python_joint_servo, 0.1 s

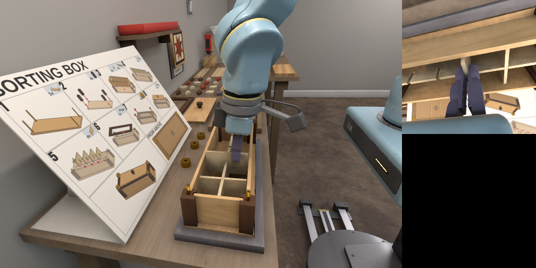R joints -26 36 4 117 -18 28 32, 472 218 69, 8 0 -100, 0 100 0, 4. Torso joints 528. Base. Camera 443 574 297, 23 -86 -46, -97 -22 -7
arm.servo_j([-0.454, 0.623, 0.064, 2.036, -0.312, 0.485, 0.553])
arm.gripper.move(0.004)
torso.move(0.528)
base.move(0.000, 0.000, 0.000)

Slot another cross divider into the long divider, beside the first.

arm.servo_j([-0.455, 0.630, 0.062, 2.036, -0.311, 0.477, 0.557])
arm.gripper.move(0.000)
